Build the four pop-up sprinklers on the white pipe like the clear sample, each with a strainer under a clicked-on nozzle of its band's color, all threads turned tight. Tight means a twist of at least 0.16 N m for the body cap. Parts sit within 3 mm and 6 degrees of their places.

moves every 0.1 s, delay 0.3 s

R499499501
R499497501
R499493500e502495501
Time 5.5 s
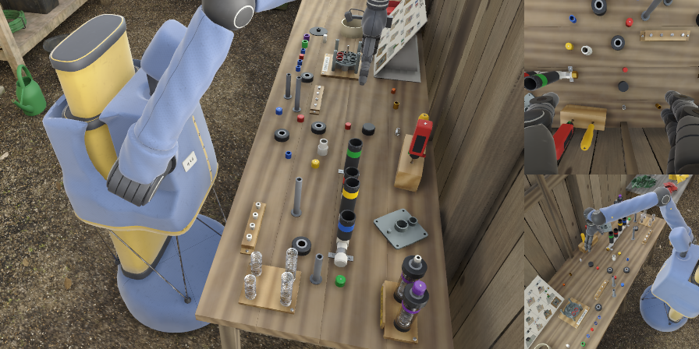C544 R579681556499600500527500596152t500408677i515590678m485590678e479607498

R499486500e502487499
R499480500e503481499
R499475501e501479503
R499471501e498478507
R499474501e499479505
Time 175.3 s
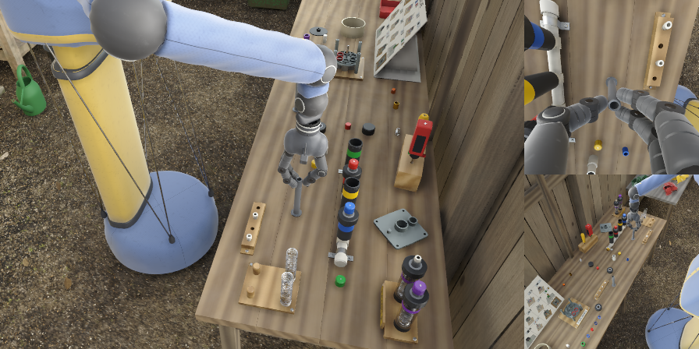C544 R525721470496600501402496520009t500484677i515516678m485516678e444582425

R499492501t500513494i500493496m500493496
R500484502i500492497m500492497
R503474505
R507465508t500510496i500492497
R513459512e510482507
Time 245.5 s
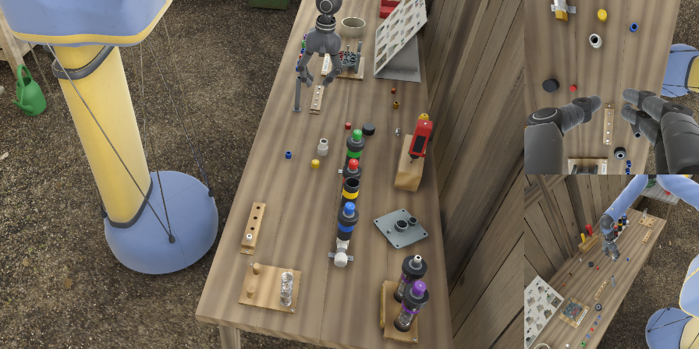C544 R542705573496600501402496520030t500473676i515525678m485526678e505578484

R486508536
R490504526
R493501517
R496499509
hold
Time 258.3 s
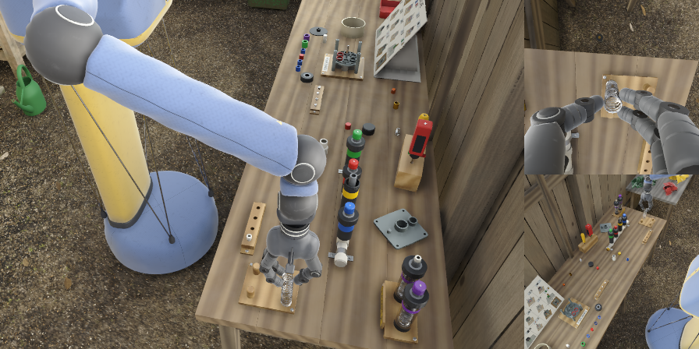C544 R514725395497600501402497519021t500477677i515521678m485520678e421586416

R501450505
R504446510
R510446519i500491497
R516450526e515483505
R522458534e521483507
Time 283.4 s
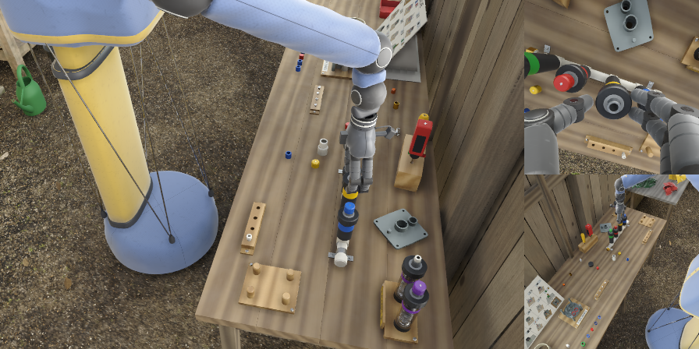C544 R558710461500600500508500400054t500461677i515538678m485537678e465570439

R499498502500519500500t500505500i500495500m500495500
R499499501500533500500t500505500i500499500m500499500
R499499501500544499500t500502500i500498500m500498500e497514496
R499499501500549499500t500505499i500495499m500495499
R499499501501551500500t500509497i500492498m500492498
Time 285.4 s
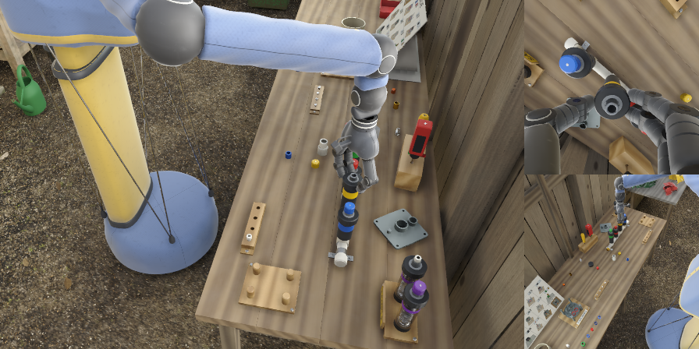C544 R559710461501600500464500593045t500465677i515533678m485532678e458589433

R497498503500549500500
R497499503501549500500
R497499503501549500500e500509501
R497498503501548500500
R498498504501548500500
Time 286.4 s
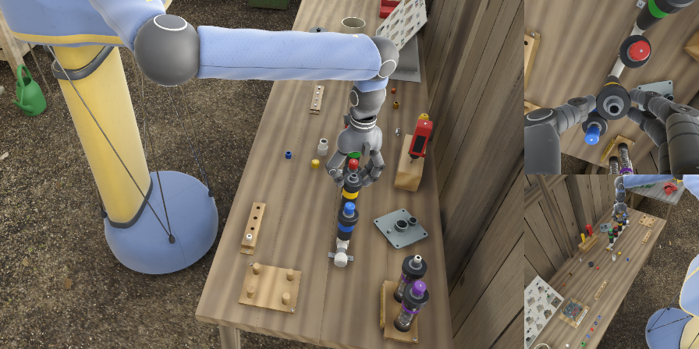C544 R558711461500600500600500503045t500467676i515535678m485534678e456600432

R499499503500549500500
R499498502500539500500
R499498502500521499500
hold
R499498501500500500500i500490498m500490498
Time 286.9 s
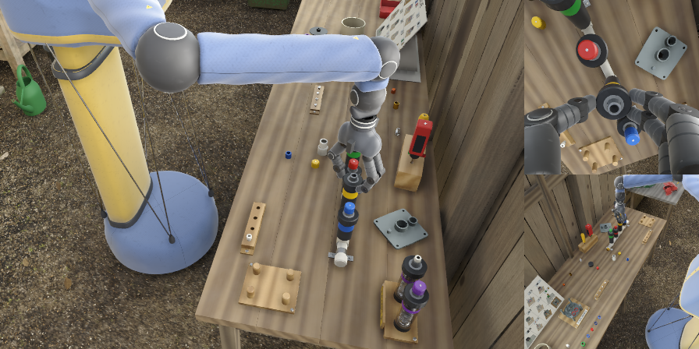C544 R558711461500600500565500424045t500467676i515535678m485534678e456604433

hold
hold
R499498502500499500500t500506499i500495499m500495499e502496501
R499498501500497500500t500501500i500499500m500499500e503492501
R499498501500491500500t500499500i500501500m500501500e502495501
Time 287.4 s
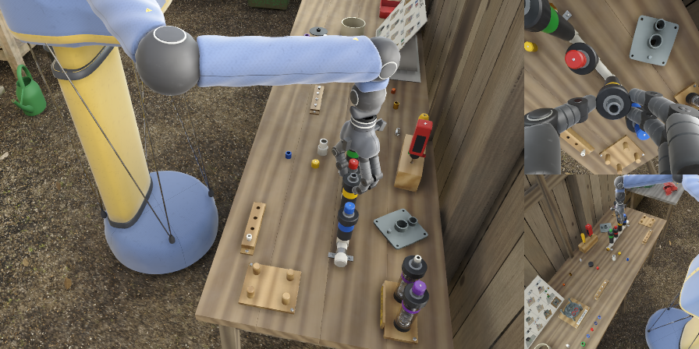C544 R558711461500600500556500417045t500467676i515534678m485534678e456604432

R499498502500486500500t500497500i500503500m500503500
R499498502500480500500t500497500i500503500m500504500
R499498501499474500500
R499498501499464500500e501496501
R499498501500456500500t500498500i500499500m500500499
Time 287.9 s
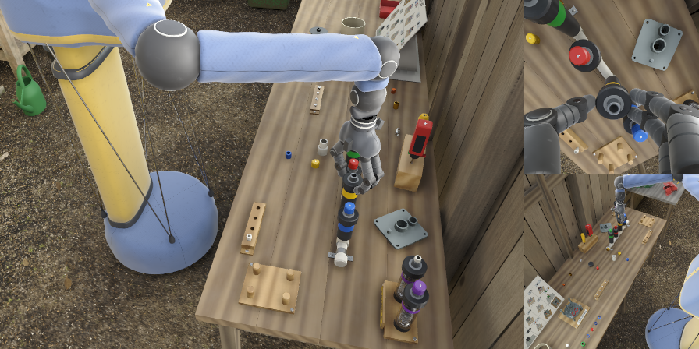C544 R558711461500600500568500427050t500464677i515537678m485536678e457601432

R499498501500452500500i500499500m500499500e502493501
R499498501500451500500
R500497501499451500500
R499498501499451500500e504494502
R499499501499451500500
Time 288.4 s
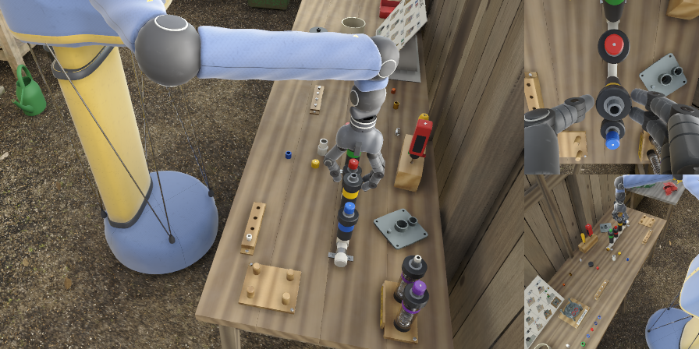C544 R558711461500600500600500493054t500462677i515538678m485538678e457597432

R500498501500451500500e503493502
R499498501500451500500
R499498501499452500500e505490503
R499498501499452500500
R500498502499452500500
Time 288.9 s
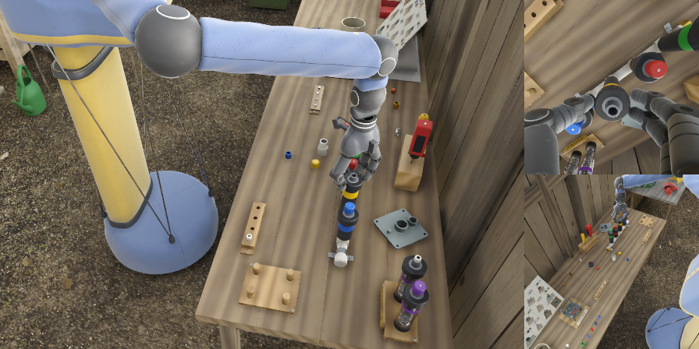C544 R558711461500600500567500575053t500461677i515537678m485537678e458593433

R500498501500451500500
R499498501500451500500e504491503
R499498501499451500500
R500497502499451500500
R499497502500451500500
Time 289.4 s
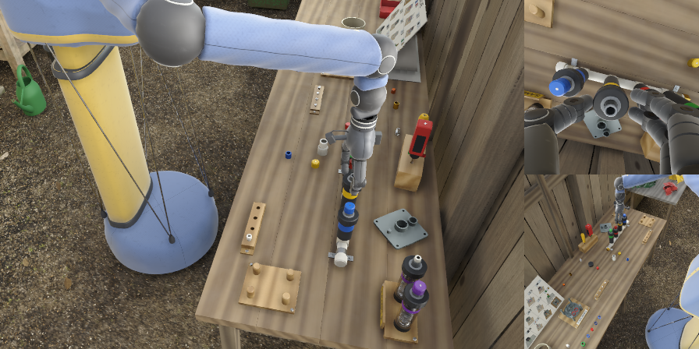C544 R558711461500600500482500598054t500461677i515537678m485537678e459588433

R499498502500452500500e505491504
R499499501499451500500
R500498502499450500500
R500497502500449500500
R498498502500449500500e505489504
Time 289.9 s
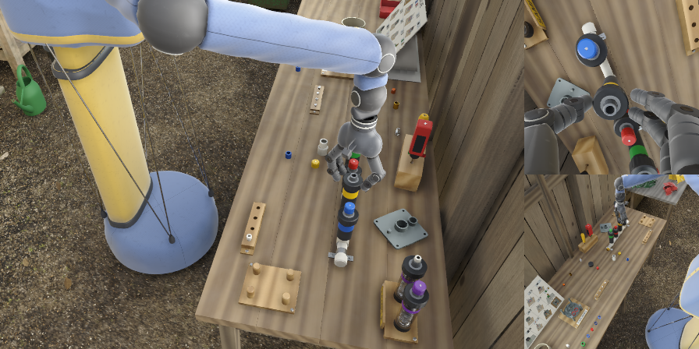C544 R558711461500600500411500546054t500461677i515537678m485537678e461582435

R498498501499450499500
R499498502499449499500
R499499502499449500500
R500497502499450500500e508489507
R499498502500449500500
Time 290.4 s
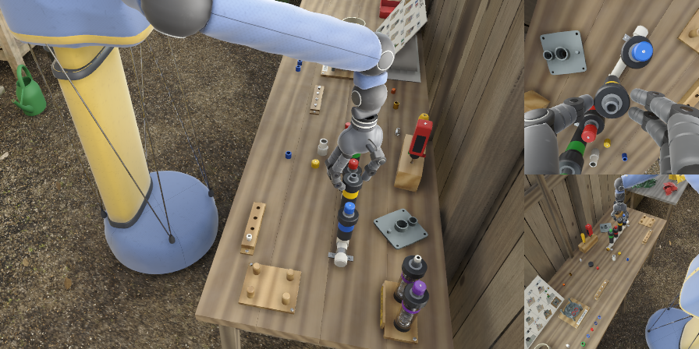C544 R558710461500600500407500464054t500461677i515537678m485537678e462576436

R498498501500449500500
R498499500499449500500e508488508
R498498501499462500500
R499497502500483500500
R499498501500496500500
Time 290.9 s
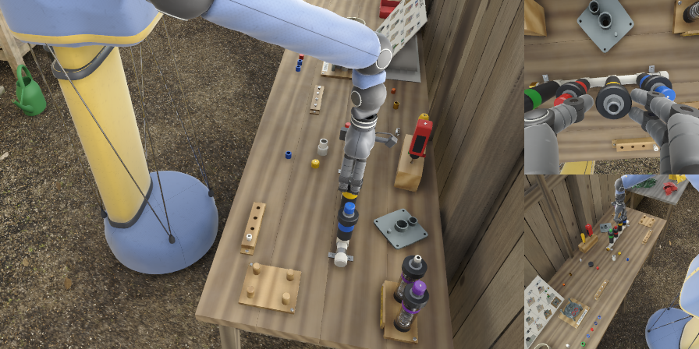C544 R558711461500600500484500401054t500461677i515537678m485537678e465568439

hold
Rt500501500i500499500m500499500
R499498502500502500500t500505500i500495500m500494500
R499498502500503500500e501509499
R499498501500513500500t500505500i500499500m500499500e498520495
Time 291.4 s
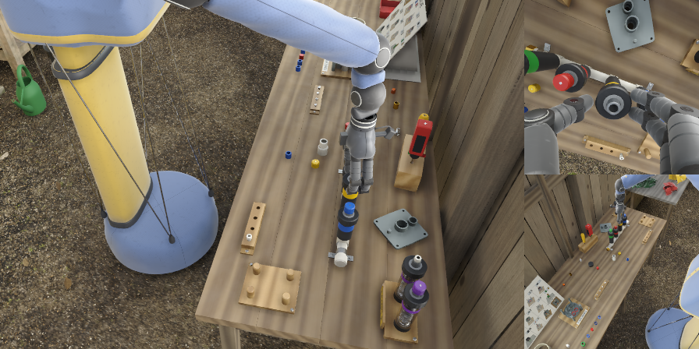C544 R558711461500600500510500400054t500461677i515537678m485537678e466566440

R499499501500528500500t500505500
R499499501500540500500t500503499i500497499m500496499
R499499501500547500500t500507498i500492498m500492498
R499499501500550500500t500510497i500489498m500489498
R499499501501551500500t500511497e498516497
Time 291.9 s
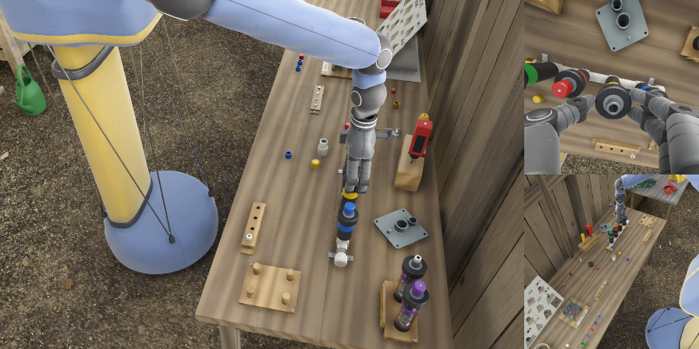C544 R558711462500600500481500402048t500466677i515536679m485536679e464573437

R499499501500550500500t500512497
R499498501500547500500
R499499501500545500500m500493498e501509500
R498499501500546500500e502505501
R498498501500548500500
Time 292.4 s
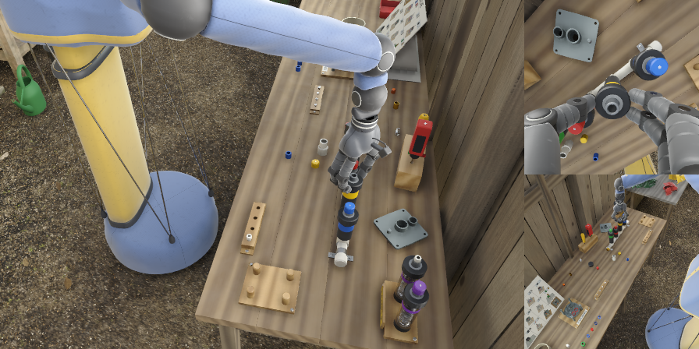C544 R558711461500600500410500456045t500466677i515534678m485533678e462580435

R498499501500550500500
R498499501501550500500e499513499
R498498501501549500500
R497499501500549500500
R497499501500549500500
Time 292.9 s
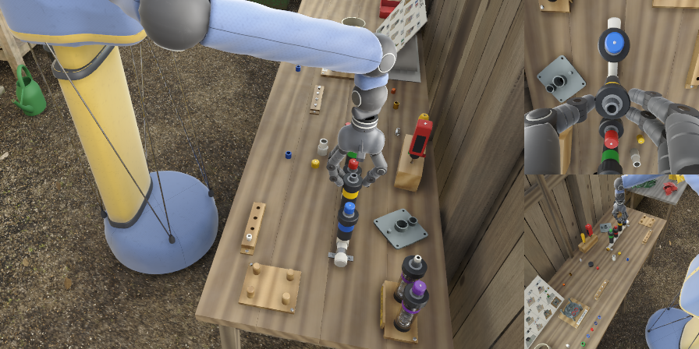C544 R559711461500600500405500532045t500465677i515533678m485532678e461583434

R497498501501549500500e500512499
R497499502501549500500
R497499502501549500500
R497499502501549500500e502509501
R497499502501548500500
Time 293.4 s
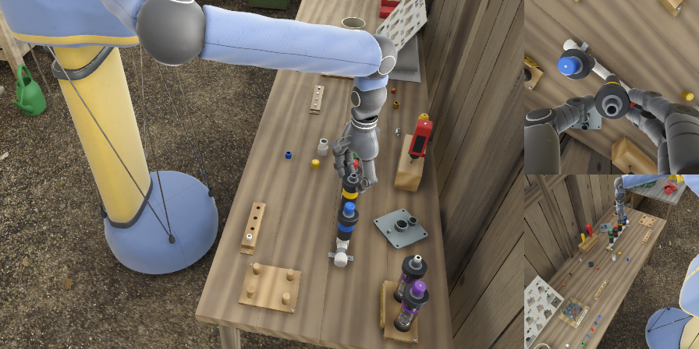C544 R559711461501600500477500597045t500465677i515533678m485532678e459590433

R497499503501548500500
R497499503501549500500
R497499503501549500500
R498499503501548500500e501509501
R498499503501549500500
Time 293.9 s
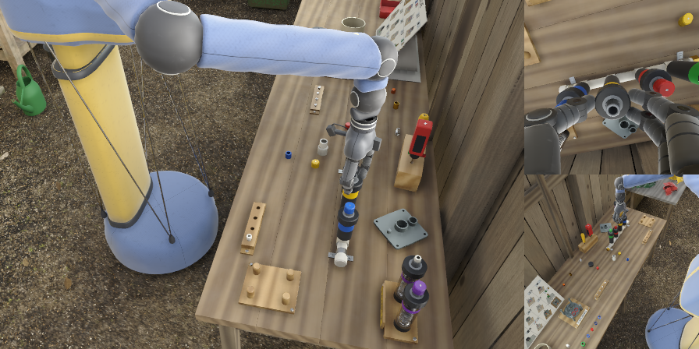C544 R558711460501600500562500578045t500466677i515534678m485533678e457595432

R498498504501549500500
R499499504501549500500
R499499503500549500500e501508502
R499499503500548500500
R499499503501549500500
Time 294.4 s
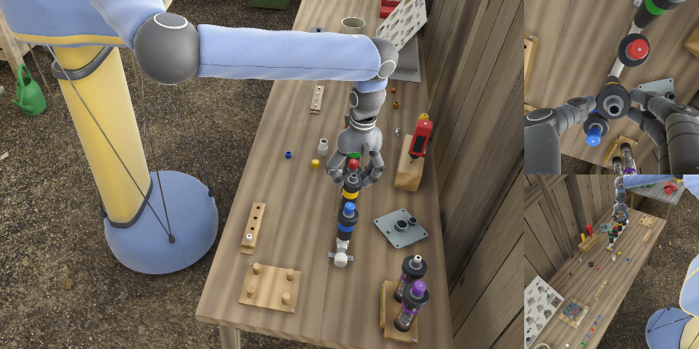C544 R558711461500600500600500508045t500467676i515535678m485534678e456598432

R499499503501548500500
R499499502500534500500e502505502
R499498502500514500500
R499498502500503500500
hold
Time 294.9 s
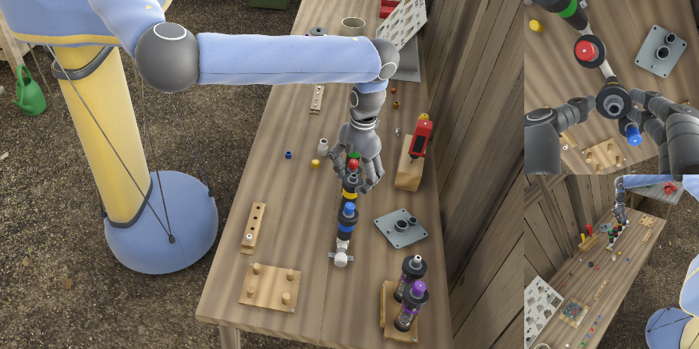C544 R558711461500600500563500422045t500467676i515535678m485534678e456603432

Rt500509498m500492499
Rt500504499i500496499m500496499
R499498502500498500500t500499500i500501500m500501500e504496502
R499498502500493500500t500498500i500502500m500502500e505490502
R500498502499487499500t500497500i500503500m500503500e506487502
R500498501500481499500t500497500m500503500
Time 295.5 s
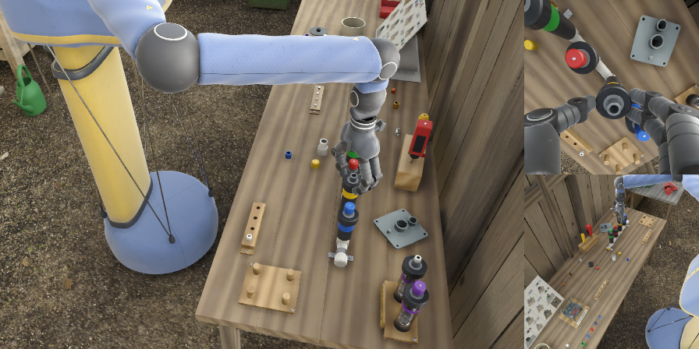C544 R558711461500600500558500418046t500466676i515536678m485534678e457602432

R499498501500476500500e502493501
R499498501500468500500t500498500
R499498501499458500500i500499500m500499500
R499498500499452500500e503493502
R498498501499451500500t500499500m500499500
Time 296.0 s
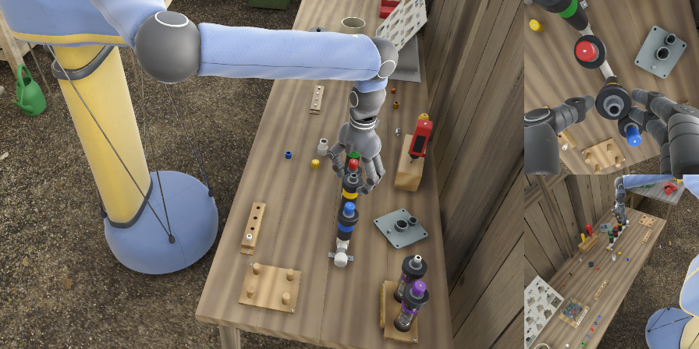C544 R558712461500600500581500442053t500463676i515539679m485538678e457596432

R499498501499450500500e506490503
R499498501500451500500
R500498501500451500500
R499498501499451500500
R499498501499450500500e506491503
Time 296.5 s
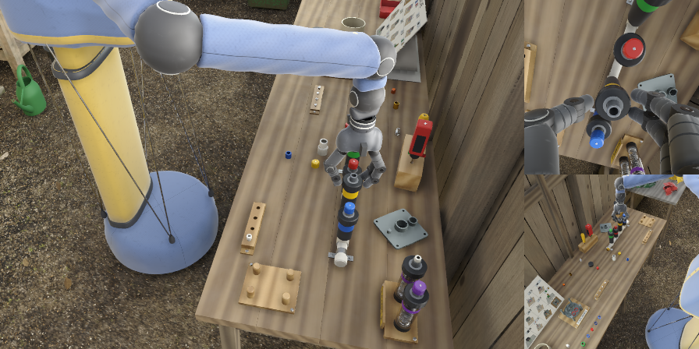C544 R558711461500600500596500527054t500461676i515538679m485537678e458591433

R499499501499450500500
R500497501499451500500
R499498501499451500500e505492503
R500498501500451500500
R500498501499451500500
